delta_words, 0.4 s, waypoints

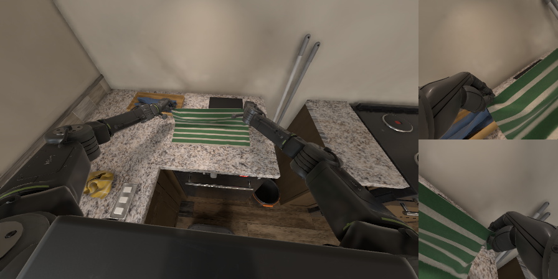R 207 558 592, 9 91 40, 19 -40 90, 0, tips 9 47 99, 19 41 103, 3 51 106, -10 41 102, -23 43 92. L -206 551 609, 33 86 39, -18 46 -87, 0, tips 14 -45 101, 20 -48 107, 3 -45 105, -10 -39 102, -23 -41 92. Base. Head 6 54. Camera 1605, 0 81 58, 100 0 0

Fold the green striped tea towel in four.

R right 4 down 4 near 22 tipaway 2t508519487i497487493m501487494l500501500 L right 3 down 5 near 20 tipright 1t503478484i497523489m500509496l500500500 B500500500
